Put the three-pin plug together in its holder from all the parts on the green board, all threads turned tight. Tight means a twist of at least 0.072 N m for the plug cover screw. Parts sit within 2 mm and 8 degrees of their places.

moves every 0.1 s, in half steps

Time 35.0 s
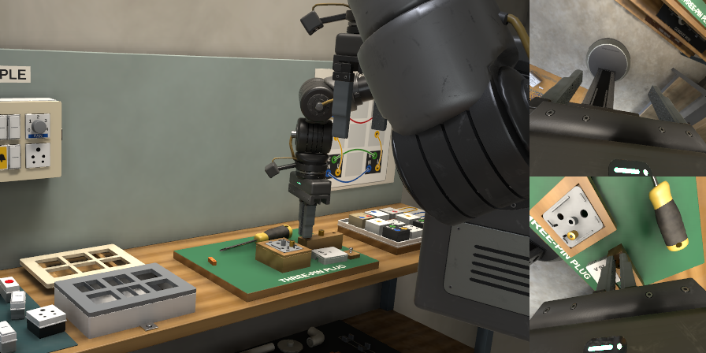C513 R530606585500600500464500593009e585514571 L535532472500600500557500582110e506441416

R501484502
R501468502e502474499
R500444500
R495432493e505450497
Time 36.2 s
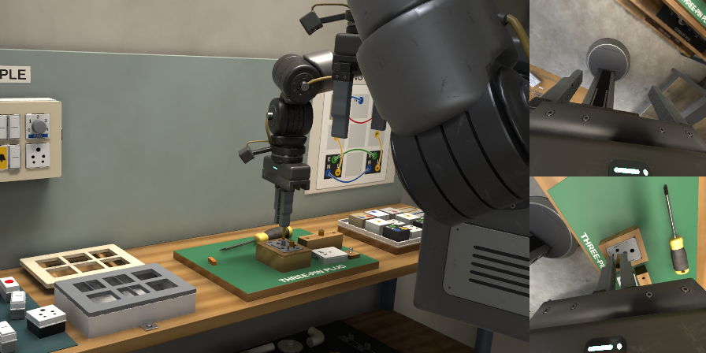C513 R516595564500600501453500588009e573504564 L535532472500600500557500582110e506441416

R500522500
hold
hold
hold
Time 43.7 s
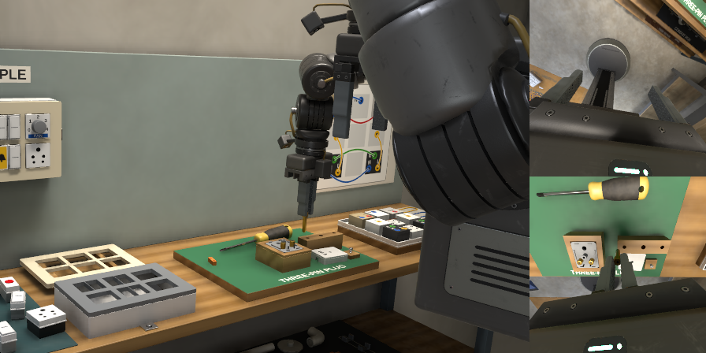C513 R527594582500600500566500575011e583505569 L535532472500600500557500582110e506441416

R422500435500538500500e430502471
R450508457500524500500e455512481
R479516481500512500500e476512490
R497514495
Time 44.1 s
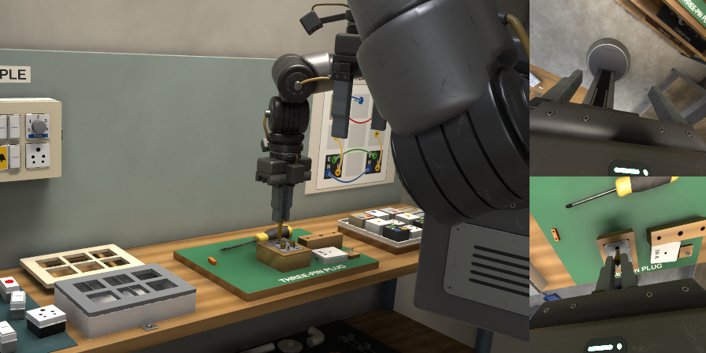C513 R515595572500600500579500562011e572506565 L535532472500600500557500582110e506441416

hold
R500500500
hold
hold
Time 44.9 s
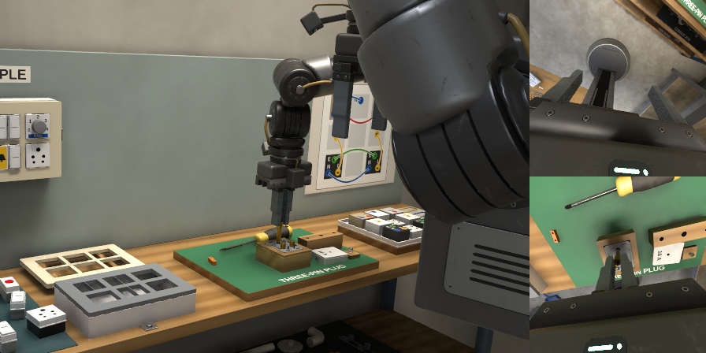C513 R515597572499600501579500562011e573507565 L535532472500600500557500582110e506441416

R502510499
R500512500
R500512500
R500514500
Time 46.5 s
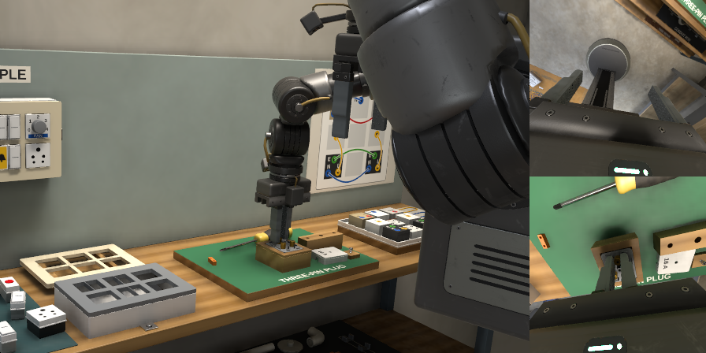C513 R516606572499600501579500562011e573513565 L535532472500600500557500582110e506440416

R500500500500500500508
hold
hold
hold
hold
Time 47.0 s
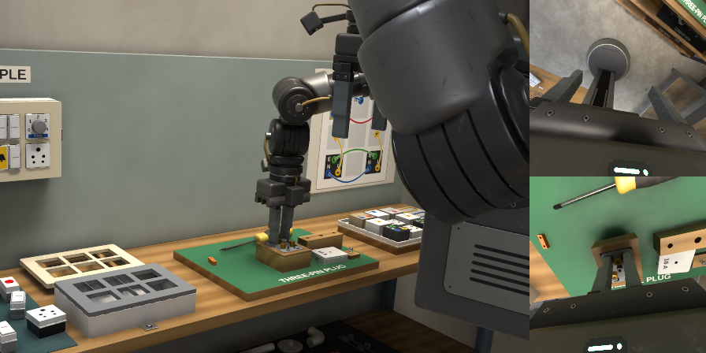C513 R516606572499600501579500562019e572513565 L535532472500600500557500582110e506440416

R499488498500498500500
R493476497500494500521
R477478492500474500500
R458488486502452499500
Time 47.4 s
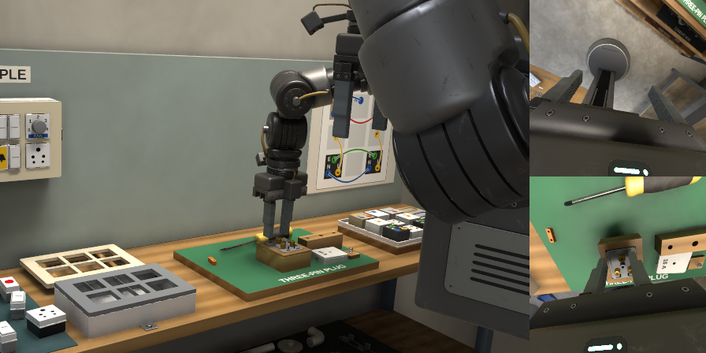C513 R513602571499600501571501570040e571511565 L535532472500600500557500582110e506440416

R433498479502426499500e431490458
R415500474500408497500e410488439
R408500470500400497500e405490428
R409500471502400499500e407508421
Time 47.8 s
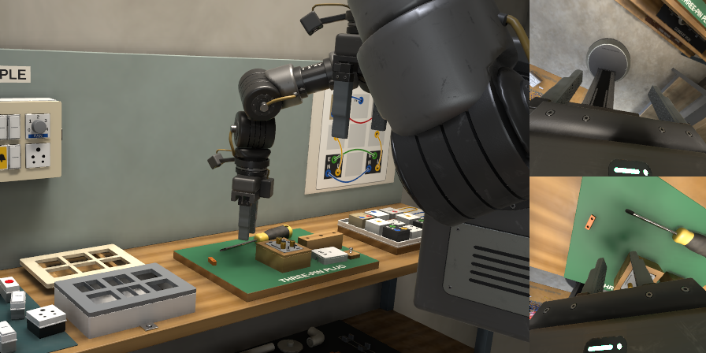C513 R496602566500600500517500599040e555509554 L535532472500600500557500582110e506441416

R410516473500398500500e407544414
R418536475499404498500e407570399
R439548480500428500500e428576412
R459542487501456502500e455560436
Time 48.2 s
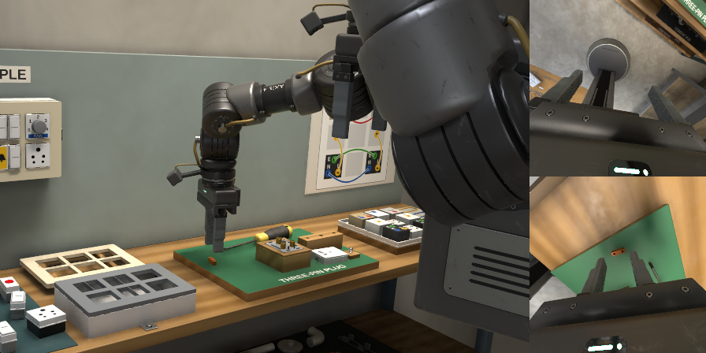C513 R482609561500600500460500592040e537520535 L535532472500600500557500582110e506441416

R483524497501480502500e482532471
Re493512490
R501500502
hold
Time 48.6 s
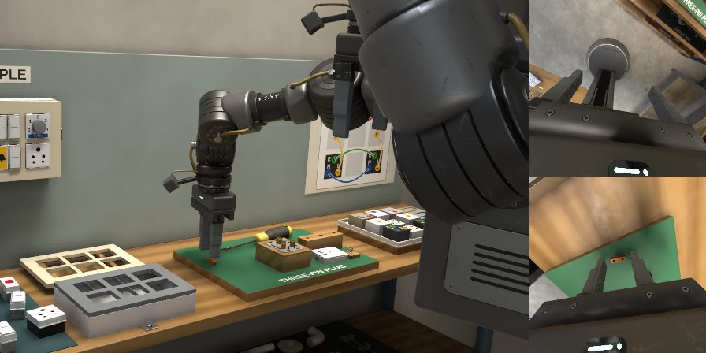C513 R481611561500600500455500589040e535524531 L535532472500600500557500582110e506440416

hold
hold
R500504500
R503508500
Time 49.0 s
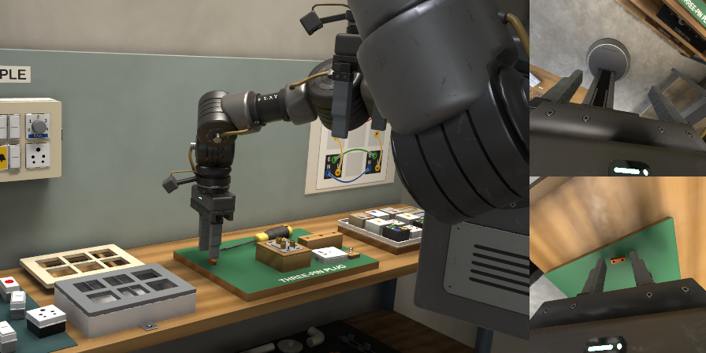C513 R480612561500600500455500589040e535524531 L535532472500600500557500582110e506440416

R503516500
R503520500
R502518499
R500512500
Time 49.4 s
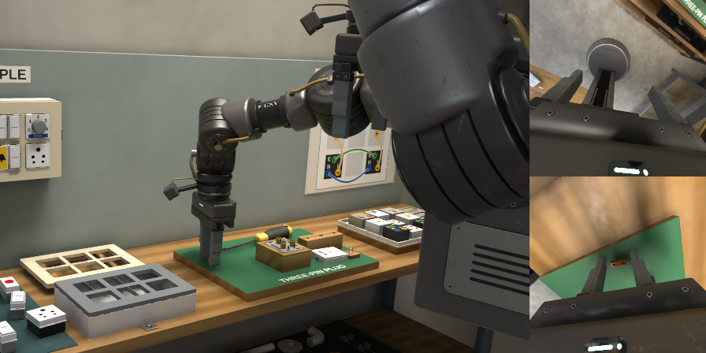C513 R481615561500600500455500589040e535527531 L535532472500600500557500582110e506440416

R500506500
hold
hold
R500500500500500500482
hold
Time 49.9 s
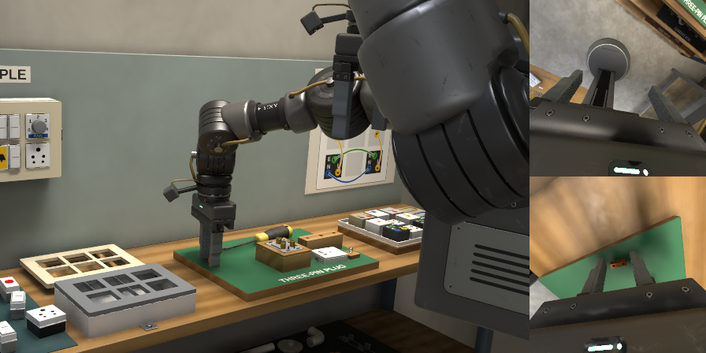C513 R481616561500600500455500589035e535528530 L535532472500600500557500582110e506440416

hold
hold
hold
hold
R510484500502488499500
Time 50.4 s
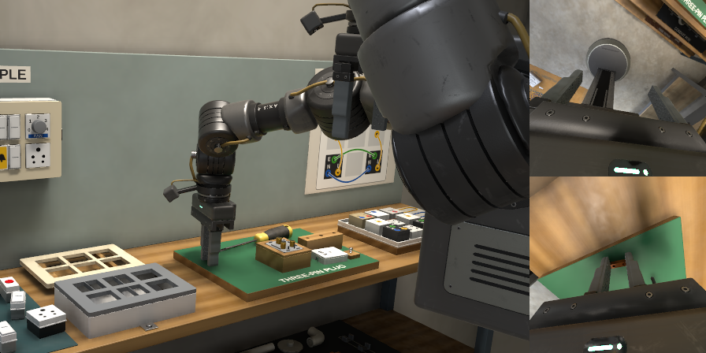C513 R481616561500600500455500589025e535528530 L535532472500600500557500582110e506440416

R524464500500472497500
R550432501499442498500e560418588
R573414502497416500500e587404602
R584426504498400501500
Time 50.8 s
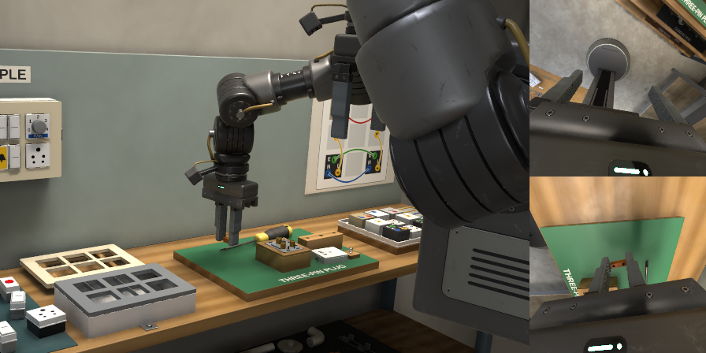C513 R491602562500600500421500561025e545514545 L535532472500600500557500582110e506441415

R588458504497394500500
R590488502499394498500
R587496502499394498500e577472553
R587500502499396498500e579492552
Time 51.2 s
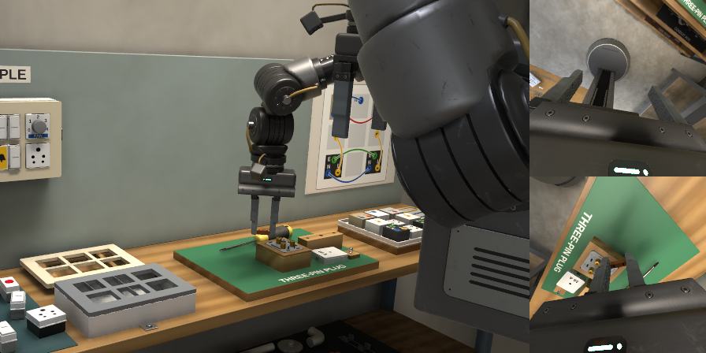C513 R509599562500600500400500491025e562503558 L535532472500600500557500582110e506441415

R584500504499398498500
R572504505498414501500
R554504503498434501500e550504526
R529516499500462500500e530520518
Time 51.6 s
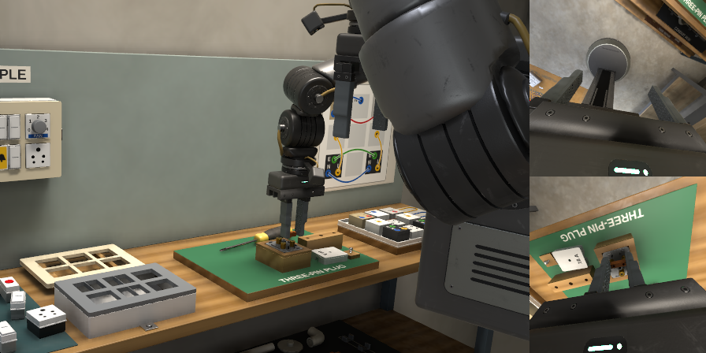C513 R522600563500600499420499440025e576502566 L535532472500600500557500582110e506441416

R509526499
R500522500
hold
hold
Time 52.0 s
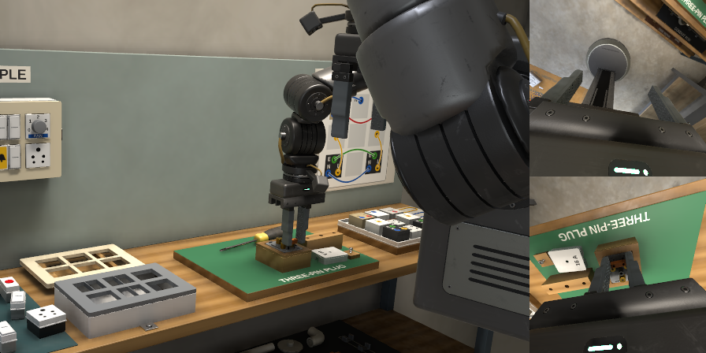C513 R523604563500600500422500438025e577505567 L535532472500600500557500582110e506441416

R502500499
hold
hold
R500502500
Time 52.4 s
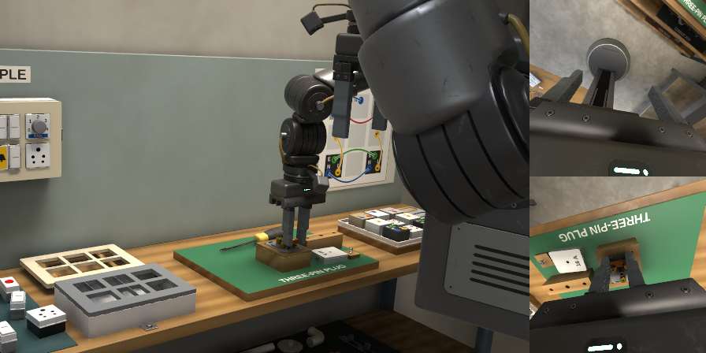C513 R523604563500600500421500438025e577505567 L535532472500600500557500582110e506441416

R500506500
R502510499
R502512499
R500512500
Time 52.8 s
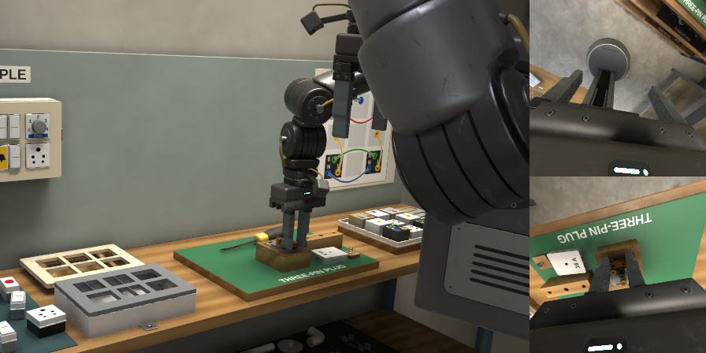C513 R523606563500600500421500438025e577506567 L535532472500600500557500582110e506441416

R500508500
R499504498
hold
hold
R500502500499500498510
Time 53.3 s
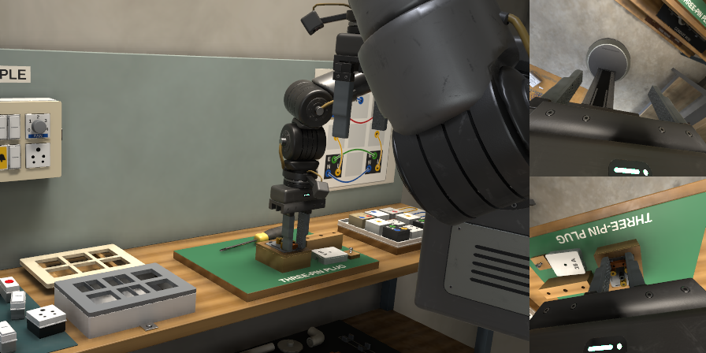C513 R523606563500600500421500438025e576507567 L535532472500600500557500582110e506441416

R500502500499500498507
hold
hold
hold
hold
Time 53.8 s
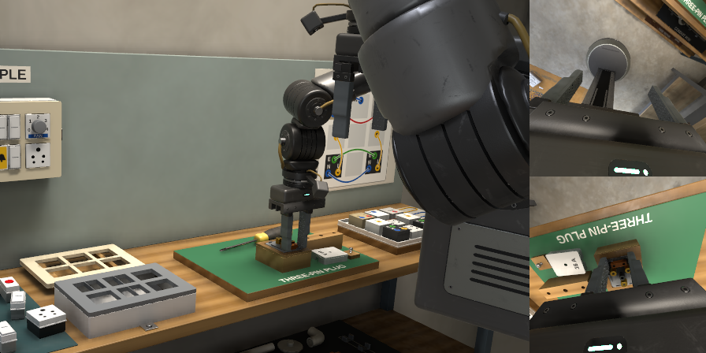C513 R523606563501600500421500438032e576507566 L535532472500600500557500582110e506441416

R500488500
R504476502500502500540
R518474519501504502540
R541484537501506502539
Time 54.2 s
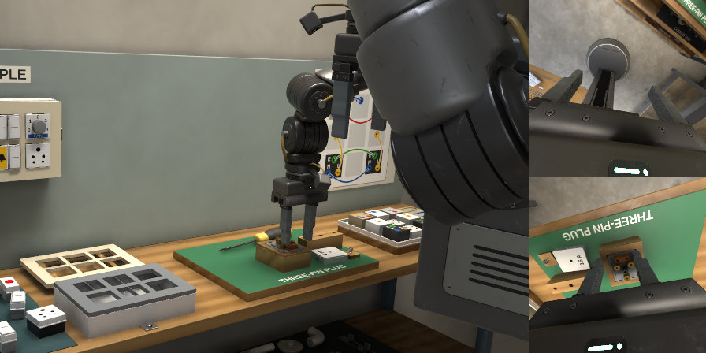C513 R525602565500600500420500439056e578505567 L535532472500600500557500582110e506441416

R567494560500510500500
R580502575500512500500
R575512572500512500500
R556524556500508500500
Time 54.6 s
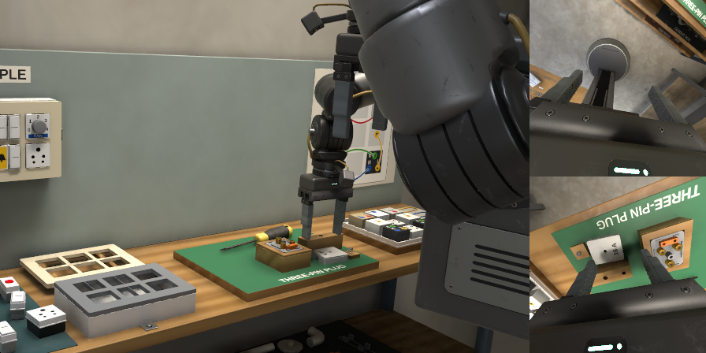C513 R540604579500600500416500446073e592506572 L535532472500600500557500582110e506441416

R531534530500506500500e530530511
R510536510
R502526499
hold
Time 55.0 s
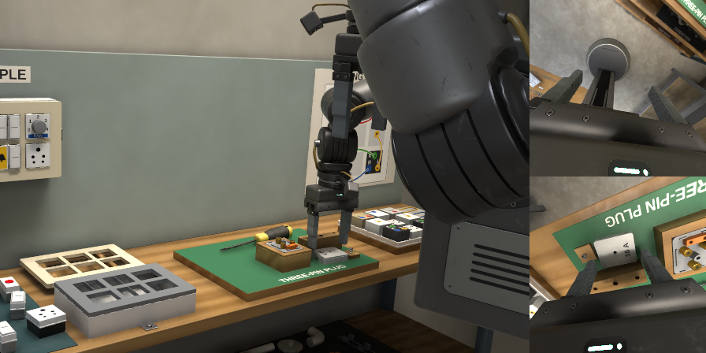C513 R542610581500600500415500447073e595511573 L535532472500600500557500582110e506440416

hold
hold
R500506500
R500516500
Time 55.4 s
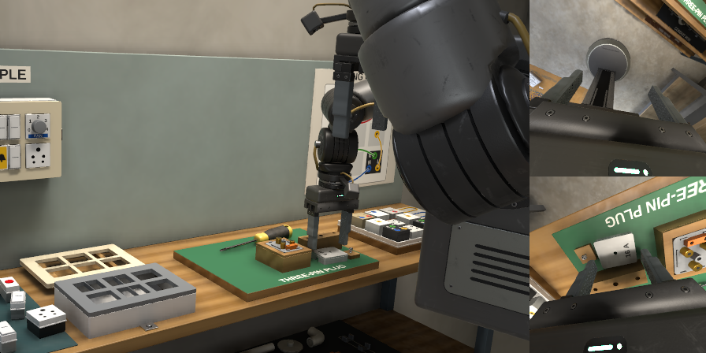C513 R542610581500600500415500447073e595511573 L535532472500600500557500582110e506440416

R500522500
R500520500
R500512500
hold
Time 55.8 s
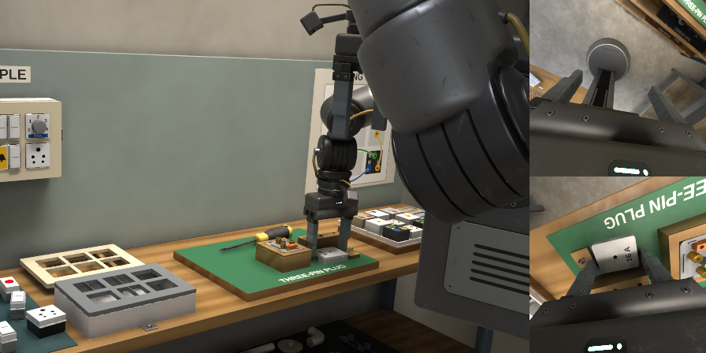C513 R542614581500600500415500447073e595513573 L535532472500600500557500582110e506440416

hold
R500500500500500500487
R500500500
hold
hold
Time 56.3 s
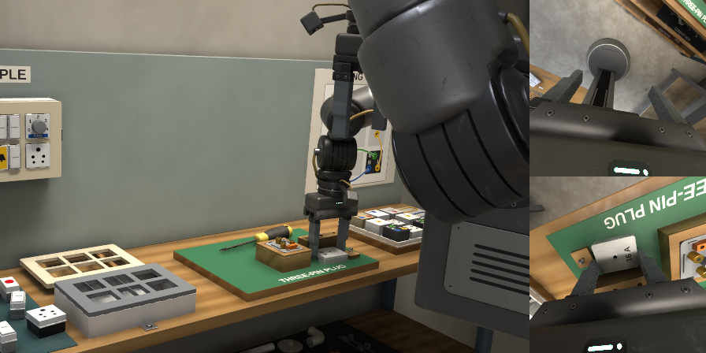C513 R542614581500600500415500447064e595513573 L535532472500600500557500582110e506440416

hold
hold
R500486500500500500496
R499470498500496500500
R491444494500482500500
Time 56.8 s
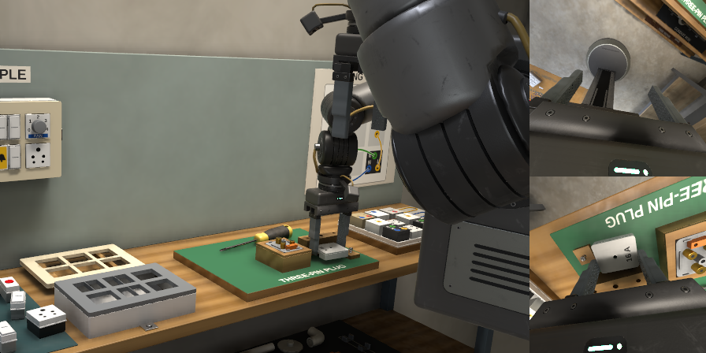C513 R542610581500600500416500446064e595512573 L535532472500600500557500582110e506440416

R479428488500464500500
R466438480502438499500
R455466475502418499500
R449488473500406500500
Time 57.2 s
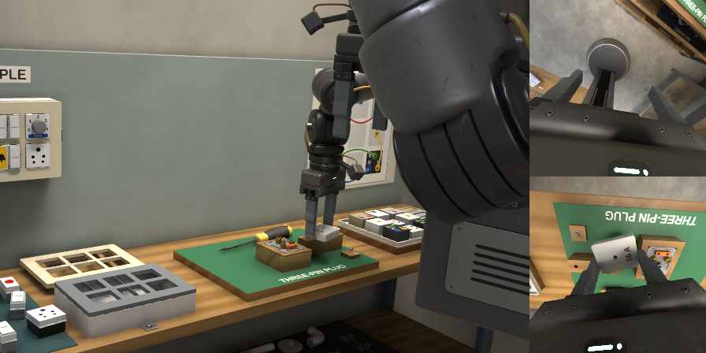C513 R535600577500600501449500414064e591504572 L535532472500600500557500582110e506440416

R447498474500404500500e450496484
R449502473500402500500
R450500471500404500500
R450498471500404500500e452500480
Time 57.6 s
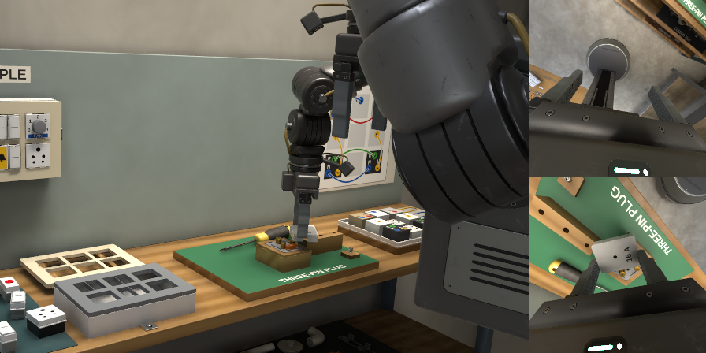C513 R525600572500600500514500401064e581503568 L535532472500600500557500582110e506440416

R450498471500406500500e455504481
R458500476500420500500e456500480
R468500483500440500500
R484502492500466500500
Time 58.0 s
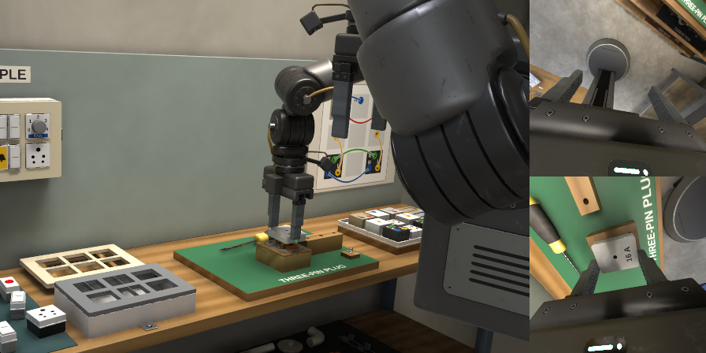C513 R517600567501600500560500420064e572503564 L535532472500600500557500582110e506441416

R493504497
hold
hold
R500500500500500500500
hold
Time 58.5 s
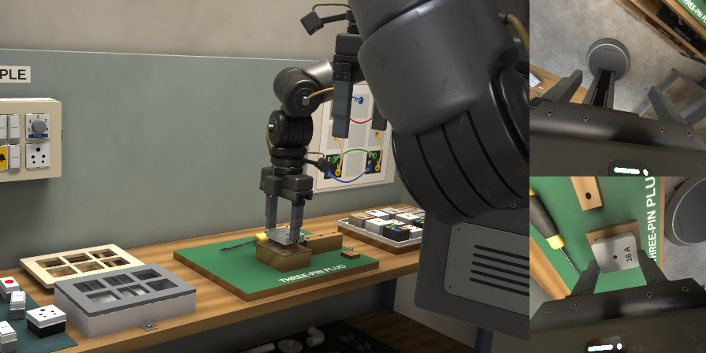C513 R517601567500600500562500422064e571503564 L535532472500600500557500582110e506441416

hold
R503506498501500509500
R506512498502500516500
R507514500500500514500
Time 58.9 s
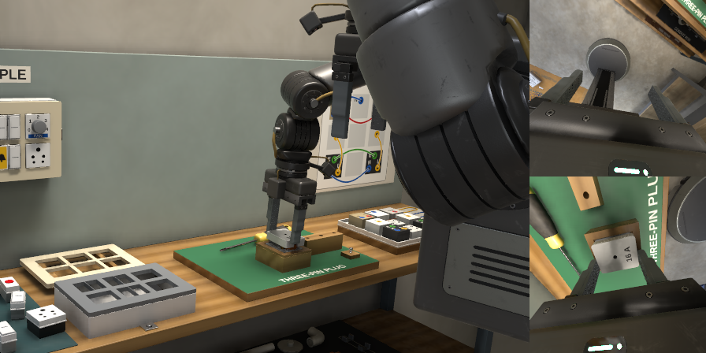C513 R517602567494600501562505422064e575504566 L535532472500600500557500582110e506441416

R503510500499500508500
R494506499
R490504500
R490502500499500496500
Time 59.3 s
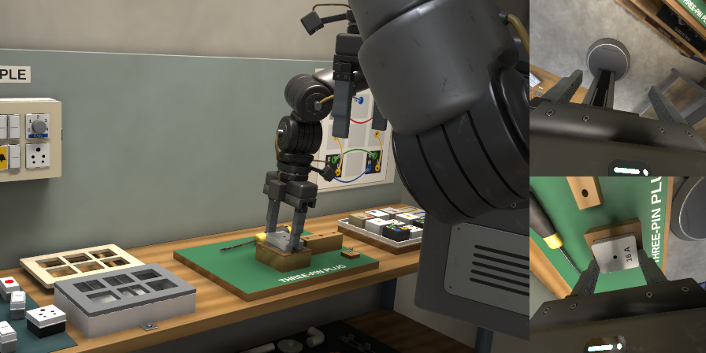C513 R517604567492600500562505422064e577505567 L535532472500600500557500582110e506441416

R494504499501500492500
R497506500500500490500
R497506500499500488500
R500504500
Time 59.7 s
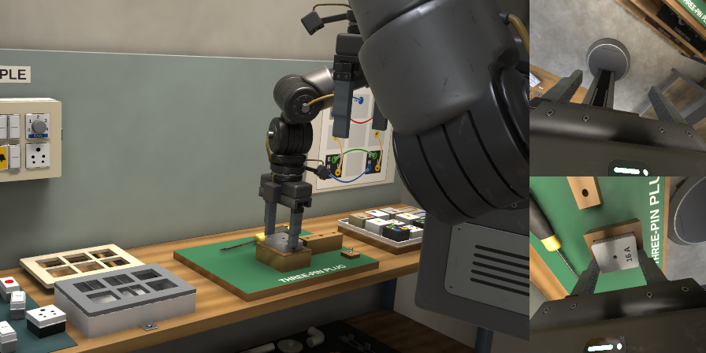C513 R516604567500600500562500421064e571506564 L535532472500600500557500582110e506441416

R502502499
hold
hold
hold
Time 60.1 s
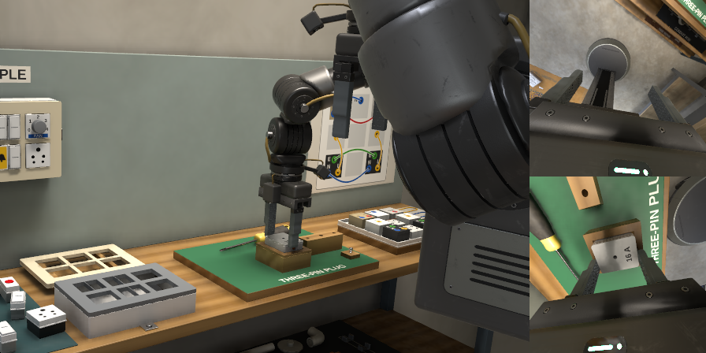C513 R516604567500600500562500422064e571506564 L535532472500600500557500582110e506441416

hold
R502502499502500499510
R502502499502500499507
hold
hold
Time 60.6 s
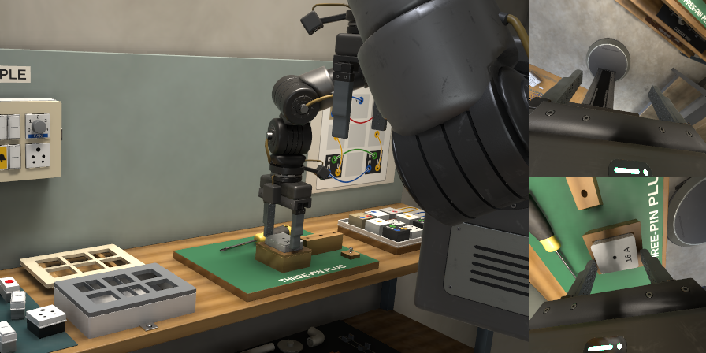C513 R517605567500600500562500421071e571506564 L535532472500600500557500582110e506441416

hold
hold
R500486500
R505476504500500500460
R529478514500498500460
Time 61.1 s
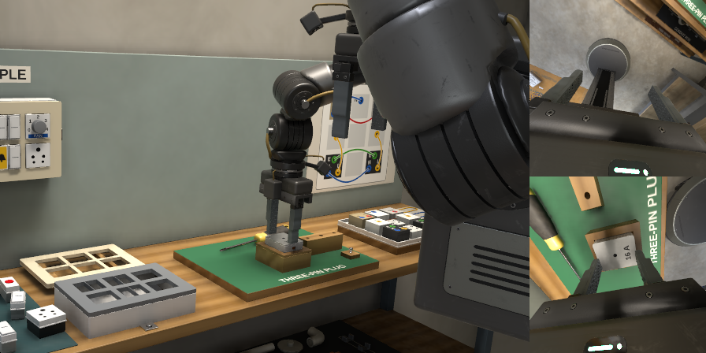C513 R517602568500600501562500422050e571504564 L535532472500600500557500582110e506441416

R557490526500496500466e560502529
R588498541498494501500e589510540
R606500550498494501500e607504540
R616500553500492500500
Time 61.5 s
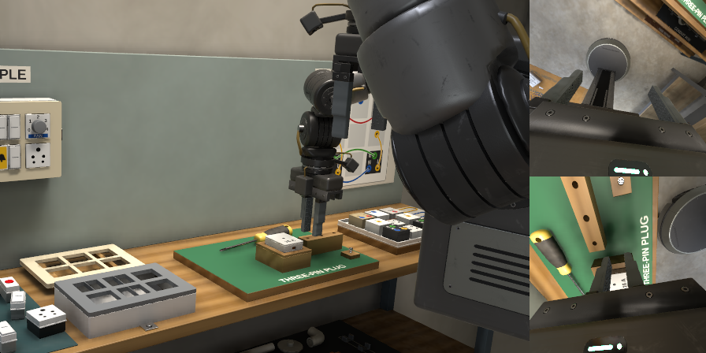C513 R535601576500600500565500424023e587504570 L535532472500600500557500582110e506441416

R613500552500492500500
R600512544500494500500
R583524537500496500500e578528513
R552534525499496498500e545532508
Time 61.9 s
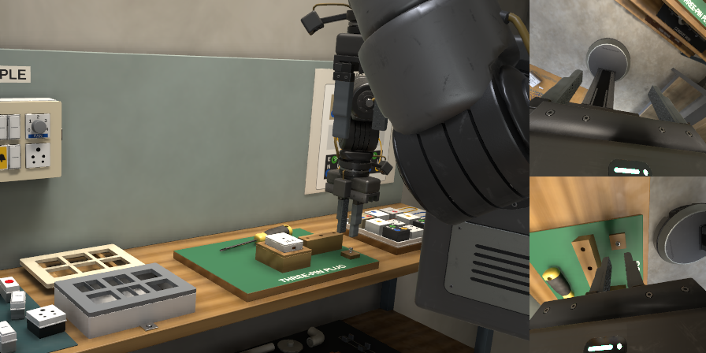C513 R554604585499600500568501427023e607506575 L535532472500600500557500582110e506440416

R524536513
R504524502
hold
hold
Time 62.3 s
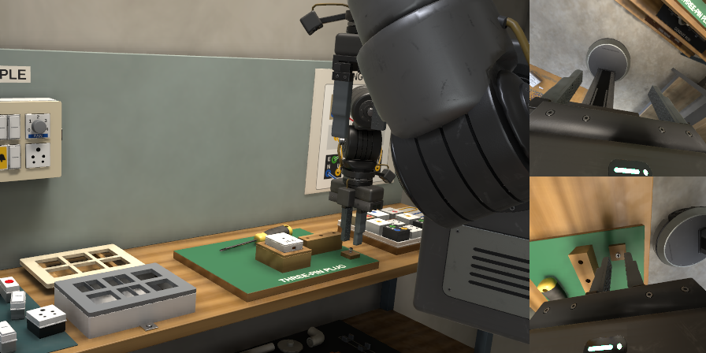C513 R556608586500600500569500428023e609510575 L535532472500600500557500582110e506441415

hold
hold
R500504500
R500510500
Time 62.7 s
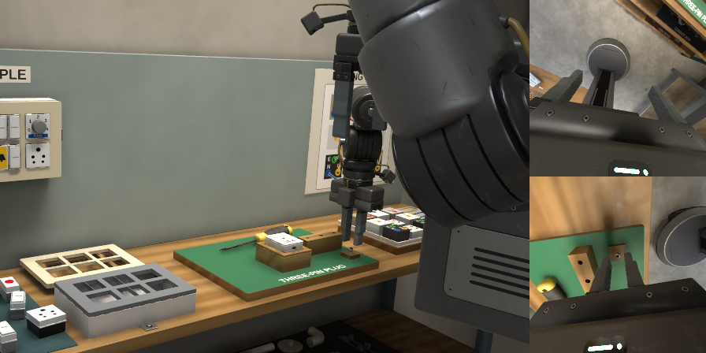C513 R556609586500600500569500427023e609510575 L535532472500600500557500582110e506441415

R500516500
R502520499
R502518499
R500512500
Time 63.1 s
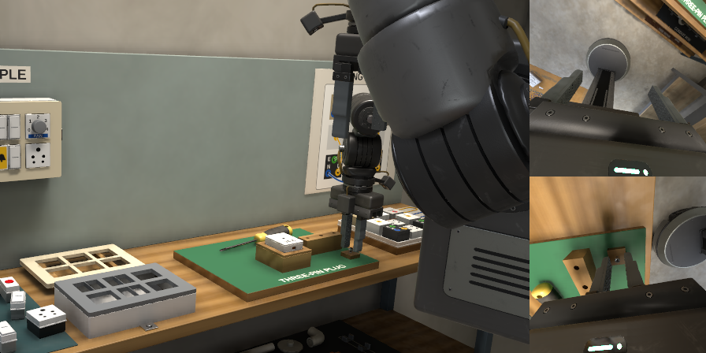C513 R556612585500600500569500427023e608512575 L535532472500600500557500582110e506441415

R500506500
R500502500
hold
R500498500501500502477
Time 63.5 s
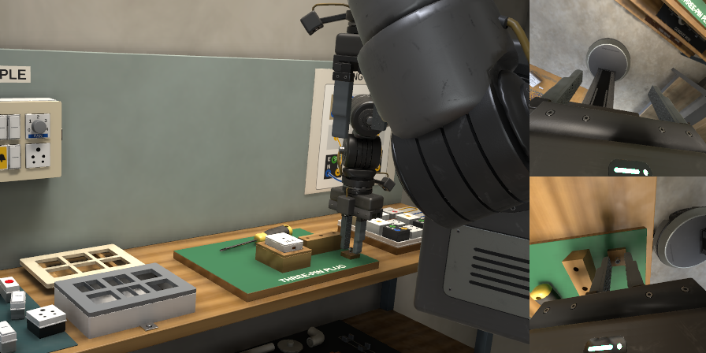C513 R556613586500600500569500428023e608513575 L535532472500600500557500582110e506441415

hold
R500500500500500500500
hold
hold
